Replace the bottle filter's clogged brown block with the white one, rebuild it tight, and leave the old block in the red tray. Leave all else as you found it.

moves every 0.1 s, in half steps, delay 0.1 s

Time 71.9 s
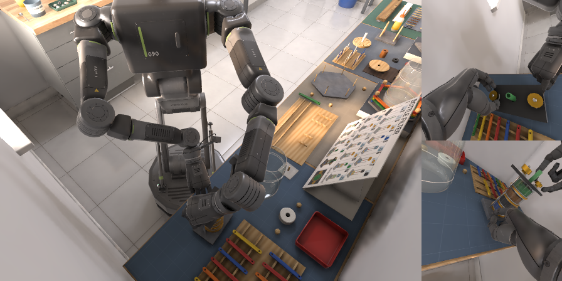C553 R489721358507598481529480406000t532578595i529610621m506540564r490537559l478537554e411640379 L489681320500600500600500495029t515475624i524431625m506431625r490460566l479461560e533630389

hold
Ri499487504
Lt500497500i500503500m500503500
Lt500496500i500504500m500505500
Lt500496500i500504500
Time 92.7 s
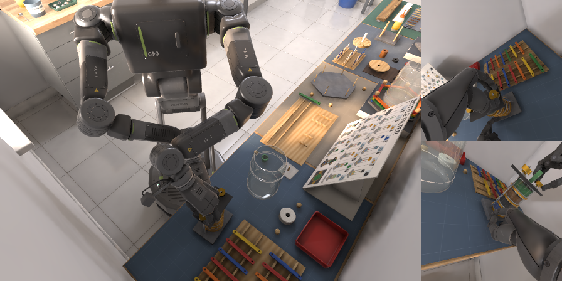C553 R489721358507598481529480407000t532578595i529610621m506540564r490537559l478537554e411640379 L489681320500600500425501566022t516472624i524435625m506433625r490457556l478458551e533628389

L501498502500608500500t500502500m500499500e596490535
L499498502502608501500
L499496502500608500500t500501500r500501501l500501501
L498496501499604502500t500502500i500499500r500503503e560488531
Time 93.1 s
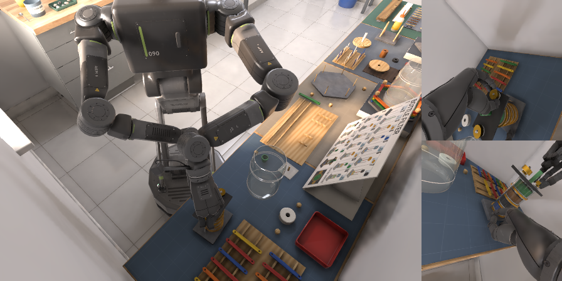C553 R490721358507598481529480407000t532578595i528609621m506540564r490537559l478537554e411640379 L490681320501600501487500599026t516473624i524433625m506432625r490457556l478458551e550626395

Ri500491504 L497498503499600502500m500499500r500502506l501502505e542478520
L498496501499590502500i500499500l501501503
L500494500499586502500r500500503l500501503
Ri500492503 L501494498499582502500i500499500r500500502l500501504
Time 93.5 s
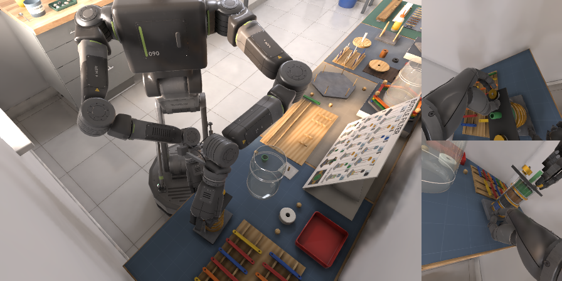C553 R490721358507598481529480407000t532578595i528610622m506540564r490537559l478537554e411640379 L490681320501600501550499587029t515475624i524432625m506431625r490460561l479460555e555624398

L498496499499580502500r500500502
Ri500491503 L498498501499582502500l501500504
L498498501499590502500r500500502
L498498501498588501500r500500502
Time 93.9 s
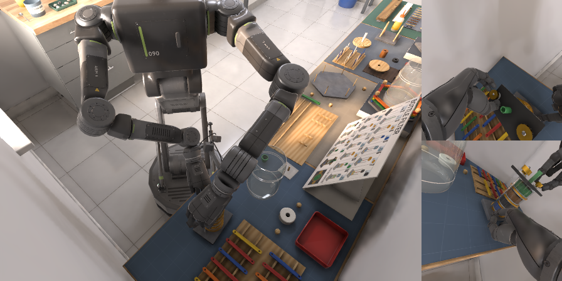C553 R490721358507598481529480407000t532578595i528610622m506540564r490537559l478537554e411640379 L490681320500600501588499547029t515475624i524431625m506431625r490460563l479461559e549628395

Ri500491502 L496496501498560501500r500500502
hold
Ri500492502
Ri500491502
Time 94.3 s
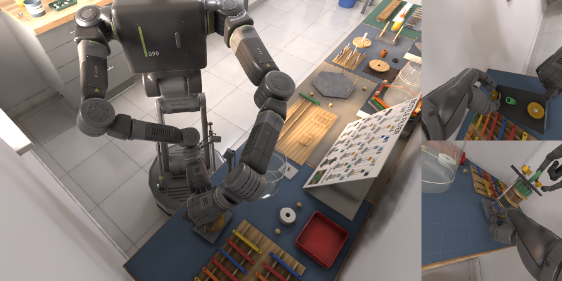C553 R489721358507598481529480407000t532578595i529609622m506540564r490537559l478537554e411640379 L489681320499600500599501514029t516475624i524431625m506431625r490460566l479461560e542628392

hold
hold
Ri499491503
Ri499490503 L500500500
L500502500
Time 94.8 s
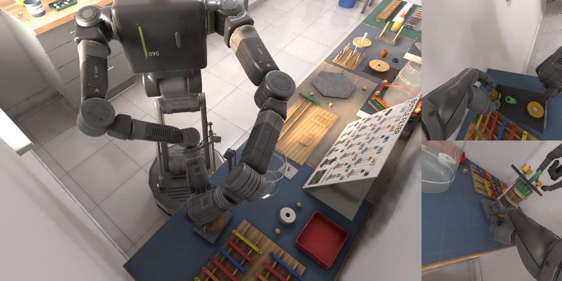C553 R489721358507598481529480407000t532578595i529610621m506540564r490537559l478537554e411640379 L490681320500600499599500514029t516475624i524431625m506431625r490460566l479461560e542628392

hold
hold
hold
Lt499495500i500504500m500504500
hold
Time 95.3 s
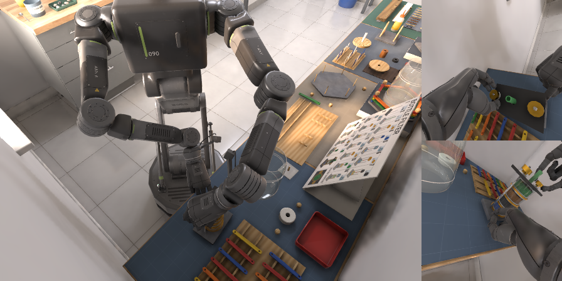C553 R489721358507598481529480407000t532578595i529609621m506540564r490537559l478537554e411640379 L490681320500600499599500514028t515475624i524432625m506431625r490460566l479461560e542628392

Lm500504500
Ri499490504 L498498501500492500500t500499500m500501500
L498498501501462498500t501495499i499500500m500501500l500500499e537494516
L498498501501430498500t501489497i499503499m500503498r500500498l500500497
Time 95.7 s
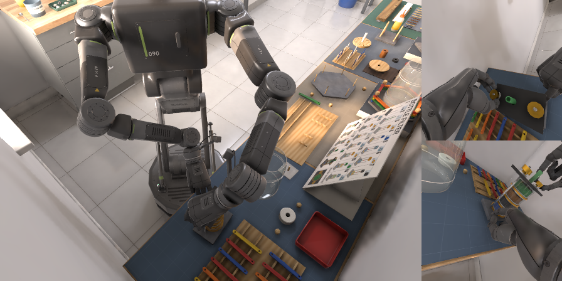C553 R490721358507598481529480407000t532578595i529610622m506540564r490537559l478537554e411640379 L490681320500600500597500524023t515472625i524435625m506435625r490460566l479461560e544628393

L499496502500416500500t502482494i499506498m500506497r500500497
Ri499491503 L497496503499418502500t502484495
L496496501499422502500i499507498m500506498r500500497l501499497
L496496501499420502500i499508498r500500497
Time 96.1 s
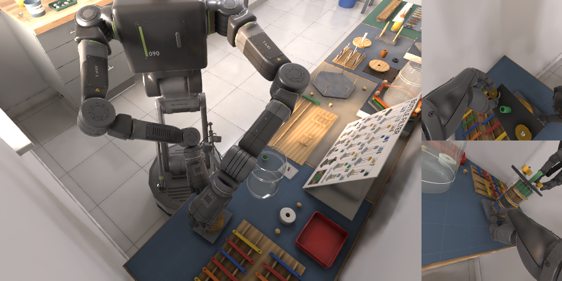C553 R490721358507598481529480407000t532578595i528610622m506540564r490537559l478537554e411640379 L490681320501600500570499572018t514469624i524435625m506436624r490460563l479460557e554625398

L496496501499420502500
L496496501500414500500r500500497l500500498
Ri500491502 L496496499500408500500
L496496499498400499500
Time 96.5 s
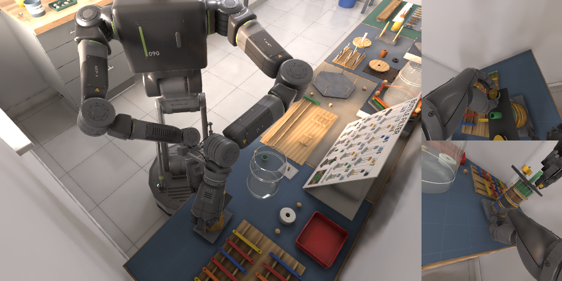C553 R490721358507598481529480407000t532578595i528609622m506540564r490537559l478537554e411640379 L490681320500600500519500598018t513469624i524436625m506436624r491460559l479460554e553623397

L496496499498396499500t505485496r499499498l500499498
L498496499501396498500
Ri500491503 L499496498501394498500e412506464
L498496499501392498500r500499499l500499499
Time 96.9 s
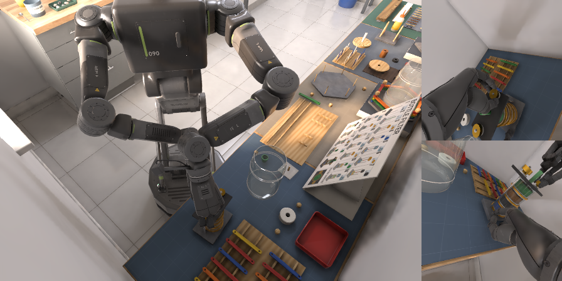C553 R489721358507598481529480406000t532578595i528610621m506540564r490537559l478537554e411640379 L490681320499600499444500583018t514470624i524436625m506437624r490459557l478459552e541626391

Ri500490503 L498496499501392498500
L499496502501410498500
L499496502501448498500r500499499
Ri500490504
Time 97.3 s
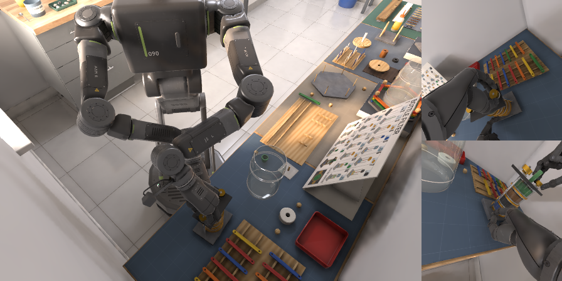C553 R489721358507598481529480406000t532578595i529610621m506540564r490537559l478537554e411640379 L490681320500600499411501546018t514469624i524436625m506436624r490458556l478458551e525628387

L501496502502496501500
Ri500489504
Lt503488496i498506498m500505498r500499500
Lt501495499i499502500m500502500
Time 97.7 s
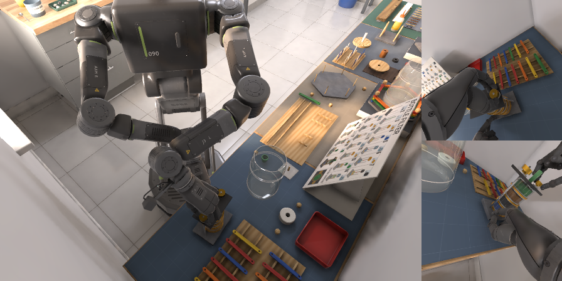C553 R489721358507598481529480406000t532578595i529611621m506540564r490537559l478537554e411640379 L490681320500600500411500546018t515469624i524435625m506436624r490457556l478458551e524628387

L499496502500506500500t500501500i501500500m500499500r500501500
L499496502500538500500t500501500i501499500m500499500r500501500e538490504
L499498502500576500500t500502500i500499500m500498500
L501498502500598500500t500502500i500498500m500498500
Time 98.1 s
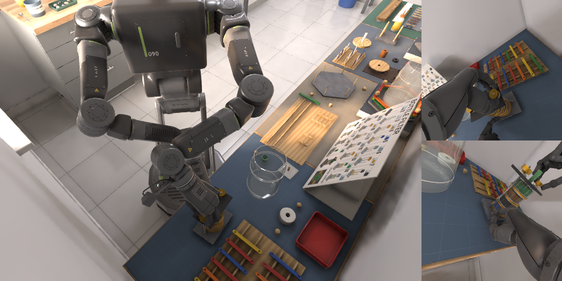C553 R489721358507598481529480406000t532578595i529611621m506540564r490537559l478537554e411640379 L490681320500600500425500566022t515471624i525434625m506434625r490458556l478458551e531626388

Ri500488503 L501498502500604500500t499503500i500497500m500498500e593488530
L501498502500604500500t500502500i500498500
L499500502502604501500t500503500r500502502l500500502
L499500504502602501500i499500500m500499500r500501506l501502505
